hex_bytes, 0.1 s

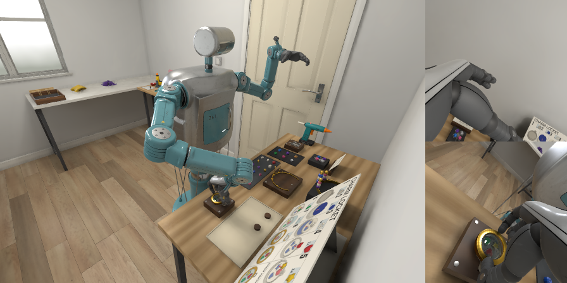R 25 596 589, 0 100 -1, -60 1 80, 32, tips 16 14 110, 16 78 110, 6 45 63. L 419 139 1077, -26 24 -94, -96 2 27, 96, tips 15 12 123, 21 -106 124, 4 -106 125. Base. Camera 636, 0 49 87, 100 0 0

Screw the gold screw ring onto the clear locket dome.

80080180F800800800D1E800800800800800800800800800800800800800800800000800800800800800800800800800800800800
